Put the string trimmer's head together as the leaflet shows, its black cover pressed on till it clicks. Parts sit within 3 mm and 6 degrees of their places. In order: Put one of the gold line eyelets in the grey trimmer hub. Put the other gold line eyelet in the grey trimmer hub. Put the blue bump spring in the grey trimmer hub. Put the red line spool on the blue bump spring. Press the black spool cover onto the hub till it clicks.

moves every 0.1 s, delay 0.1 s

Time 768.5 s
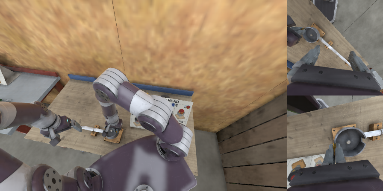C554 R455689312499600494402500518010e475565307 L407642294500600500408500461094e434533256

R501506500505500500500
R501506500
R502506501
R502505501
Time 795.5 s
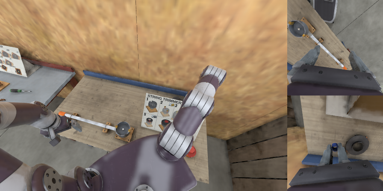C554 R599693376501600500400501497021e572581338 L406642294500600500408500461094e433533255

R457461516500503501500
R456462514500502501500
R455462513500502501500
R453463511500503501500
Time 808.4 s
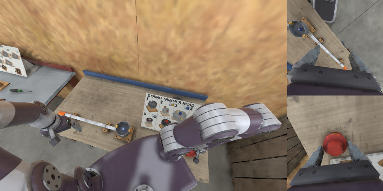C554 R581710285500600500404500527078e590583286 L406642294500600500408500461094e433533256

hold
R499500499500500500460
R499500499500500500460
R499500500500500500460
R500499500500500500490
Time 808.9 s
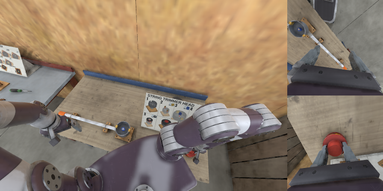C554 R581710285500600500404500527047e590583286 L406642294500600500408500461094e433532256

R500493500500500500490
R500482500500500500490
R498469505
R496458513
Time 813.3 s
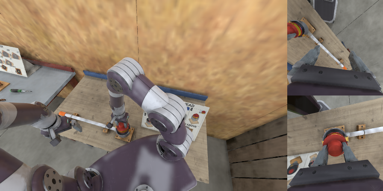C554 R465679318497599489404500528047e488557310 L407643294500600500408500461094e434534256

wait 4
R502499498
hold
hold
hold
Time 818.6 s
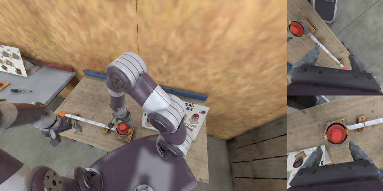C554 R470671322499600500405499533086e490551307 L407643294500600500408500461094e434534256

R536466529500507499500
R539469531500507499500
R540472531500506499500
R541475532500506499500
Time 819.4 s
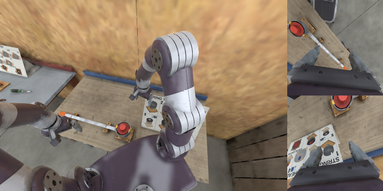C554 R504648350499600500414499551086e521537308 L406643294500600500408500461094e434534256

R548492530500506499500
R550497530500507498500
R550501529501507498500
R550505528501506499500
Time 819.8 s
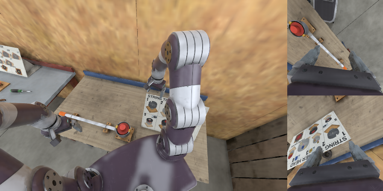C554 R522647361499600500418499557086e527539312 L406643294500600500408500461094e434534256

R550509527501506499500
R550514526500506499500
R549518524500506499500
R548523522501507499500
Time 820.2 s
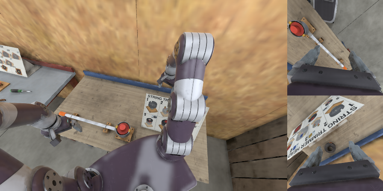C554 R544652373499600499424500565086e538546324 L406643294500600500408500461094e433534255

R547527521501507498500
R545531518501506498500
R541535516501506499500
R538540514501506499500
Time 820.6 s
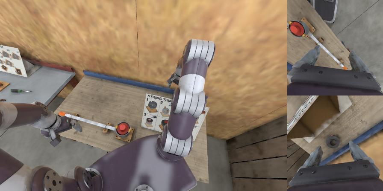C554 R562665381499600499430500572086e549558335 L406643294500600500408500461094e433534255

R534543512501507499500
R530546509501507499500
R525550507501506499500
R518551504501506499500
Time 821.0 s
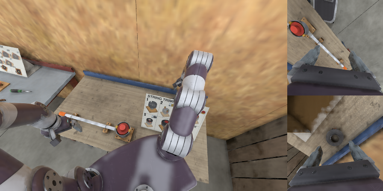C554 R575684386499600499437500578086e558575343 L406643294500600500408500461094e433534255

R512550502501506499500
R506541500
R502529500501502499500
R500515499
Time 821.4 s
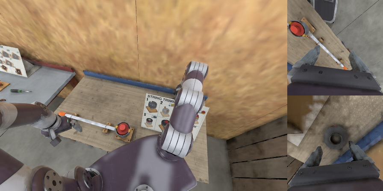C554 R578701387500600499442501581086e562589347 L406643294500600500408500461094e433534255

hold
R499500498501500500500
R499499498
R500499499
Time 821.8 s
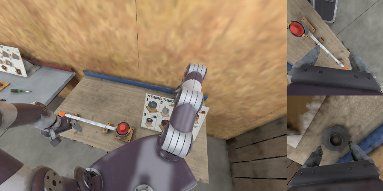C554 R578703387500600500442500582086e562591347 L406643294500600500408500461094e433534255

hold
hold
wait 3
R499498498
R498498498
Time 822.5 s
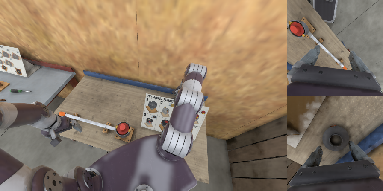C554 R578703387500600500442500582086e562590347 L406643294500600500408500461094e433534255

hold
hold
hold
R498508499
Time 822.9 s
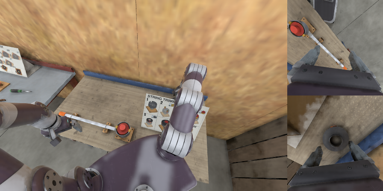C554 R578703387500600500442500582086e562590347 L406643294500600500408500461094e433534255

R497518500
R497524500500499500500
R499523500
R499519499
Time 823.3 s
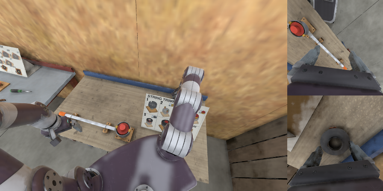C554 R577712387500600499441500581086e562598349 L406643294500600500408500461094e433534255

R499514498
R499507498
hold
hold
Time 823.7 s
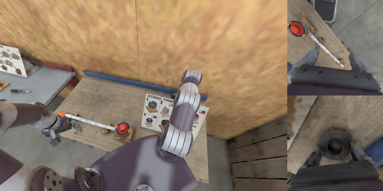C554 R577716387500600500441500581086e562602349 L406643294500600500408500461094e433534255

hold
hold
R500499499501500500460
R500498499501500500460
R500498499500500500460
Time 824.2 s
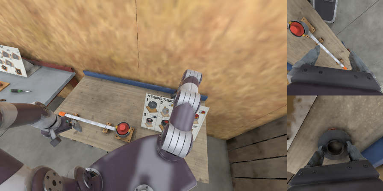C554 R577716387500600500441500581058e562602349 L406643294500600500408500461094e433534255

R500499499500500500490
R499493499500500500490
R499483499500500500490
R494476501
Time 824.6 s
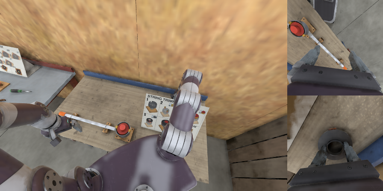C554 R577714387500600500441500581056e562601349 L406643294500600500408500461094e433534255

R484475506
R470476511
R458477515
R451478515
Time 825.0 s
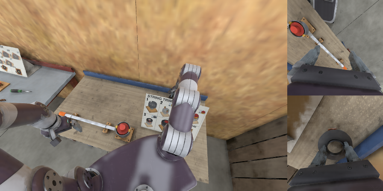C554 R566704392500600500441500581056e554591350 L406643294500600500408500461094e433534255

R449480513
R448481510
R446481508
R446482504
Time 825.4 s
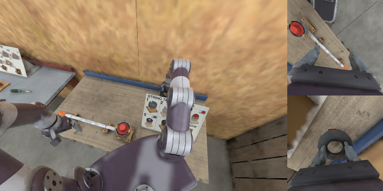C554 R547697396500600500441500581056e544587351 L406643294500600500408500461094e433534255

R446482501
R446482498
R445482494
R446483490500498500500
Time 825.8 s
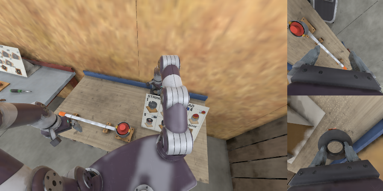C554 R522689397500600500441500581056e526579350 L406643294500600500408500461094e434534255

R448483485500495500500
R448483480500492501500
R450483476500490501500
R453483472499490501500
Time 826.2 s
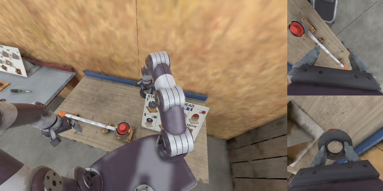C554 R501682389500600501434499575056e514573344 L407643294500600500408500461094e434534255

R456484468499490500500
R460485463499490500500
R463486459499489501500
R466487456499489501500
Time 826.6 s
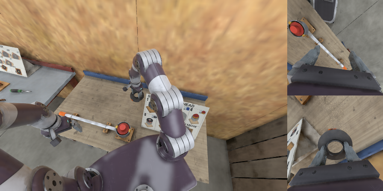C554 R485677377501600501425500566056e506567337 L407643294500600500408500461094e434534255

R470488453499489500500e481480476 Le500501501
R474489451499490500500
R477490449499490501500
R481492447499490501500
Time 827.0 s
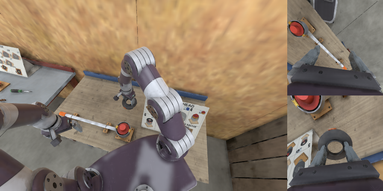C554 R473673358500600501415500553056e498559327 L407644294500600500408500461094e434534255

R484493446499490500500
R487495444499489500500
R490497444499489500500
R493501445499490500500
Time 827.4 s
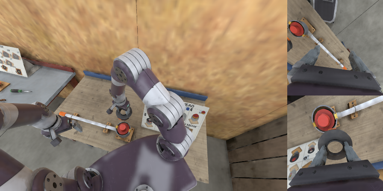C554 R465670333500600501408500538056e492552311 L407644294500600500408500461094e434535256

R496504450499491500500
R499510462499493500500
R500515478499495501500
R501517491
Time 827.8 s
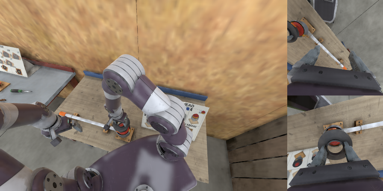C554 R464674317500600501404500528056e487552304 L407644294500600500408500461094e434535256

R501516498500499500500
R502511499
hold
R501500499
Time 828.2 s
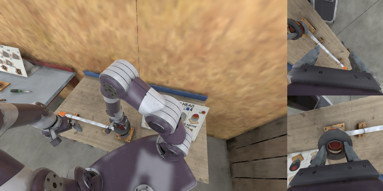C554 R464679316501600500404500528056e484556305 L407644294500600500408500461094e434535255

hold
hold
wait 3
R502500500
hold
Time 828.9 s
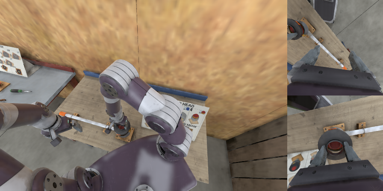C554 R464679316501600500404500528056e484556305 L407644294500600500408500461094e434535256

R502499500
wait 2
R501500500
R501502500
R501504499500499501500
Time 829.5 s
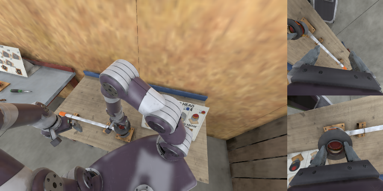C554 R464679317501600500404500528056e484556305 L407644294500600500408500461094e434535256

R501505499500498501500
R501505499
R501505500
R501505499
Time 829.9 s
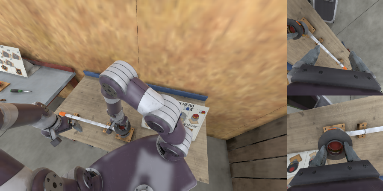C554 R464682316500600500403500526056e483558306 L407644294500600500408500461094e434535256

R501505499
R501505499
R501505500
R501505500
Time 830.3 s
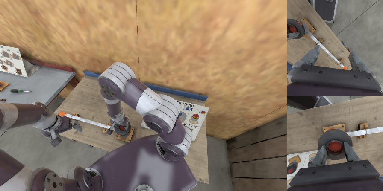C554 R464684316500600500403500526056e481560307 L407644294500600500408500461094e434535256

R501505499
R501505499
R501505500
R501505500
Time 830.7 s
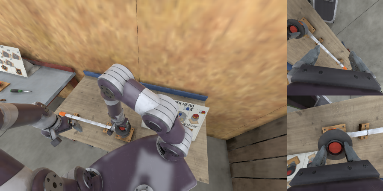C554 R464687316500600500403500526056e480562308 L407644294500600500408500461094e434535256

R501505499
R501505499
R501505499
R501505500
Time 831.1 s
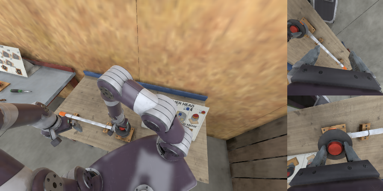C554 R464689317500600500403500526056e479564308 L407644294500600500408500461094e434535256

R501504500
R501505500
R501507500499500500500
R501508500
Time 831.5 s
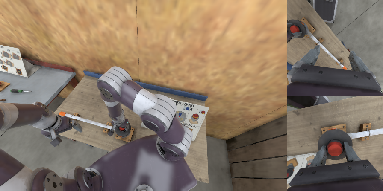C554 R464690317500600501403499526056e478565309 L406644294500600500408500461094e434535256

R502510500
R502510500
hold
hold
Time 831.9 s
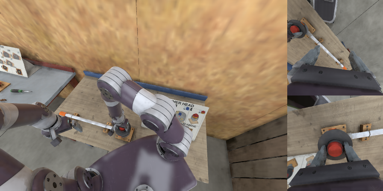C554 R464691317499600500403499526056e478565310 L406644294500600500408500461094e434535256

hold
R502505500
R502502500
R502499500
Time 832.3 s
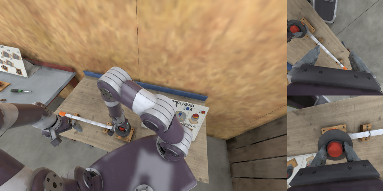C554 R464691317499600500403499526056e478565309 L407644294500600500408500461094e434535256

R502497500
hold
hold
R502499499500500500500
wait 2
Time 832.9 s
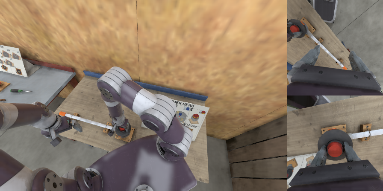C554 R464691316499600500403499526056e479565309 L407644294500600500408500461094e434535255

hold
R501499499
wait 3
R501499499500500500522
hold
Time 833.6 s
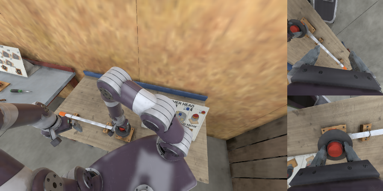C554 R464691316499600500403499526056e478565309 L407644294500600500408500461094e434534256

hold
hold
hold
R502492500
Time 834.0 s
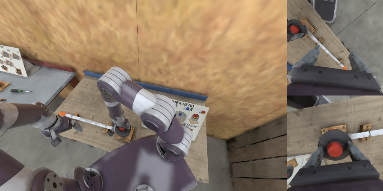C554 R464691316499600500403500526078e478565309 L407644294500600500408500461094e434535256

R502479501
R501465501
R502455499
R502450499
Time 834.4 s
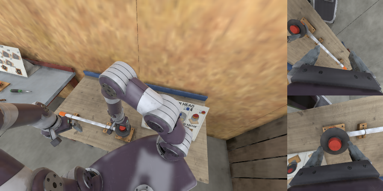C554 R464678317499600500403499526078e486554305 L407644294500600500408500461094e434535256

R501449499500500499500
R501456499
R501466499
R501480499
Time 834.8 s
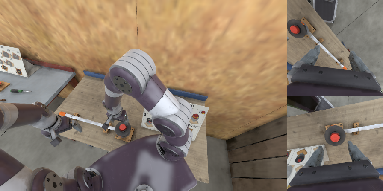C554 R464660317499600500403499525078e497543298 L406644294500600500408500461094e434535256

R501491500
hold
hold
R501500499
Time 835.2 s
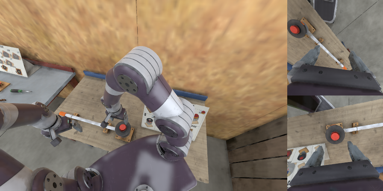C554 R464657317500600500403500526078e498542298 L407644294500600500408500461094e434535256

hold
hold
hold
hold
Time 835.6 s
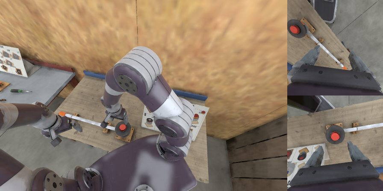C554 R464658317500600500403500526078e498542298 L406644294500600500408500461094e434535256

hold
hold
hold
hold
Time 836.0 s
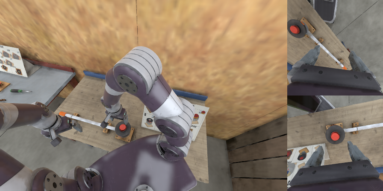C554 R464658317500600500403500526078e498542298 L406644294500600500408500461094e434535256

done
